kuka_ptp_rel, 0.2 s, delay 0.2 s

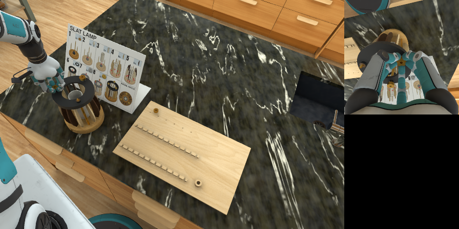R joints -57 38 94 0 48 18, 371 489 231, 0 0 -100, 77 64 0, 19, tips 0 -17 146, 15 -5 147, 11 13 147, -11 15 146, -17 -7 147. Torso joints 913. Base. Camera 205 -214 954, 45 32 -83, 66 -75 7

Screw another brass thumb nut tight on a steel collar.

PTP_REL {A1 -0.06, A2 -0.23, A3 0.41, A4 -0.31, A5 -0.41, A6 23.36}
GRIP(3.6)
